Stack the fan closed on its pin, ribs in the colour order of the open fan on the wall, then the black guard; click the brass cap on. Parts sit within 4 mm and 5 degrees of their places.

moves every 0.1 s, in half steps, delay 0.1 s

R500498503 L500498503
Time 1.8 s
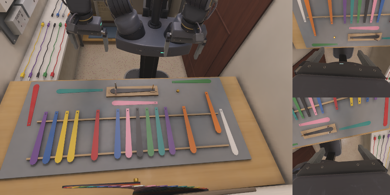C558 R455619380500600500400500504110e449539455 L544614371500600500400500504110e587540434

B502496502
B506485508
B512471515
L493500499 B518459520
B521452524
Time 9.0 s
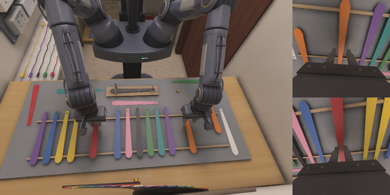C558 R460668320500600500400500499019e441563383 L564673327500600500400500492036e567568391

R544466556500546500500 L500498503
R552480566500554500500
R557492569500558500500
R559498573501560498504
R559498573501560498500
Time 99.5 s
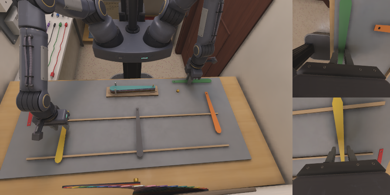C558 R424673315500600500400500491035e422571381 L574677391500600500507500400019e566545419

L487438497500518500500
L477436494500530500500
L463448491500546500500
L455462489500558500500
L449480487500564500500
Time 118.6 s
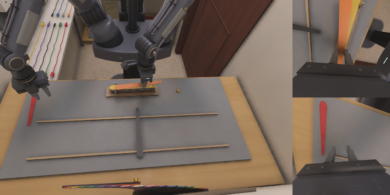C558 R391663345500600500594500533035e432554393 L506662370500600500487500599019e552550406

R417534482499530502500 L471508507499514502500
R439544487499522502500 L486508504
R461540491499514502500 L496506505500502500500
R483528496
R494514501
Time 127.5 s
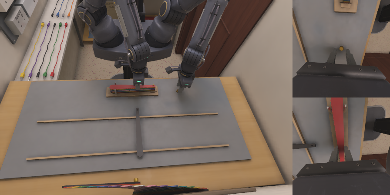C558 R503669371500600500491500600019e477549412 L558674374500600500496500600030e578552415

hold
R499498502500498500516
hold
hold
hold
hold
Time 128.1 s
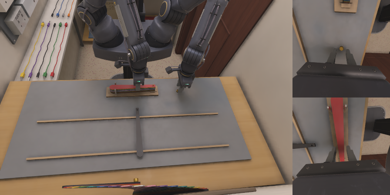C558 R503669371500600500490500600035e477549412 L558674374500600500496500600030e578552415

R499492502
R499484502
R497474500
R498466499
R499472492498492499500
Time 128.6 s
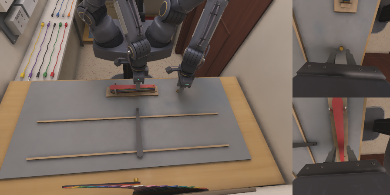C558 R503664371500600500490500600035e474546414 L558674374500600500496500600030e578552415

R500482484500482500500
R500492472500474500500
R500498462500464500500
R501500452500454500500
R503498446500446500500
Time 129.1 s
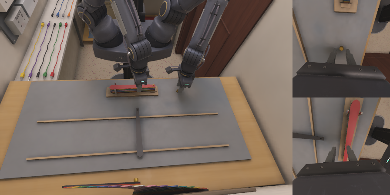C558 R503661361500600500462500592035e471548408 L558674374500600500496500600030e578552415

R504498441500444500500
R502498440500446500500
R501498439498444499500
R501500442498444499500
R502500443500444500500
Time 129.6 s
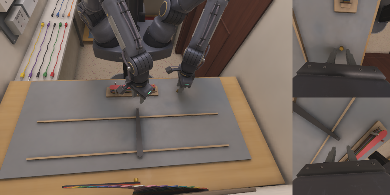C558 R504661343500600500417500556035e468555396 L558674374500600500496500600030e578552415

R502498440500442500500
R502500440498444499500
R502502440498444499500
R503514446500448500500
R502526453500456500500
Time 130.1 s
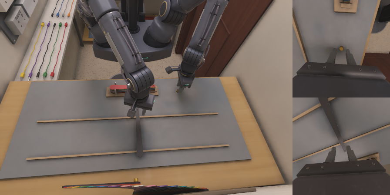C558 R505663328500600500401500512035e466566384 L558674374500600500496500600030e578552415

R501536467498466499500
R499540476497476500500
R500534487499486502500
R501520496500494500500
R497508500
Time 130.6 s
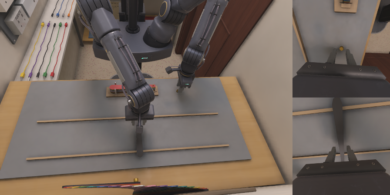C558 R505672322500600500400500491035e467574378 L558674374500600500496500600030e578552415

hold
R499500502
hold
hold
R499502502
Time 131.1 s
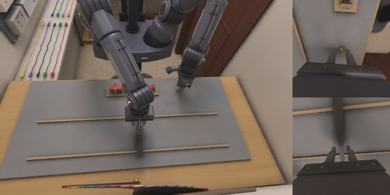C558 R505673322500600500400500492035e467575378 L558674374500600500496500600030e578552415

R499508502
R499514502
R499518502
R499516502
R497512503
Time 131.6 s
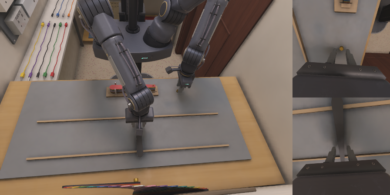C558 R506676322500600500400500492035e468577377 L558674374500600500496500600030e578552415

R497508503
R499504502
hold
hold
R499500502498500499479
hold
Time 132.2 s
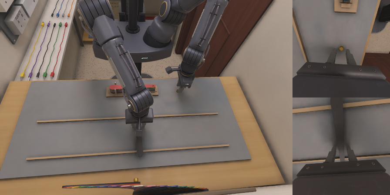C558 R505678322500600500400500492035e468577377 L558674374500600500496500600030e578552415

hold
hold
hold
hold
R499496502
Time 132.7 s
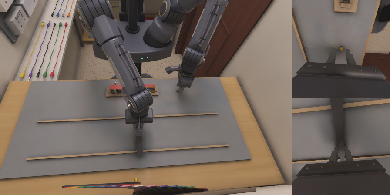C558 R505678322500600499400500492019e468577377 L558674374500600500496500600030e578552415

R499490502500500500493
R499482504500500500504
R499464507500502500500
R498448509500506500500
R496442517500516500500
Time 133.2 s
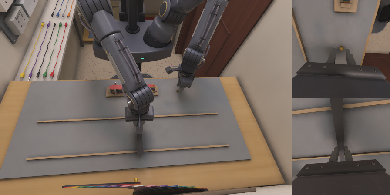C558 R505671323500600500400500494019e467573379 L558674374500600500496500600030e578552415

R496442530500526500500
R496454546500540500500
R494472555500550500500
R495486563500556500500
R494494567501558498500
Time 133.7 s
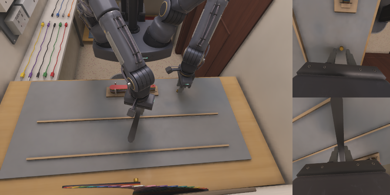C558 R505661335500600499405500532019e467560390 L558674374500600500496500600030e578552415

R494498567501560498500
R494500565500560500500
R493500566500562500500
R494498567500562500500
R494498567500560500500
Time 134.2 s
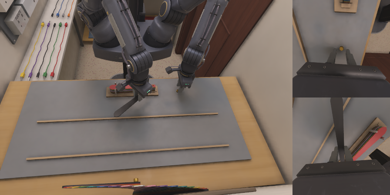C558 R504661355500600499443501582019e470551402 L558674374500600500496500600030e578552415

R494500567502560501500
R494498562500556500500
R494498555500550500500e504484534
R496502543500540500500e503490525
R496506533501528498500e509496518
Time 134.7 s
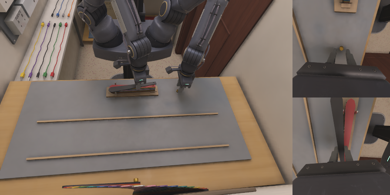C558 R503661368500600499483501599019e472546414 L558674374500600500496500600030e578552415

R496508520501516498500e508498509
R498508509500508500500e506502499
hold
R499500502
hold
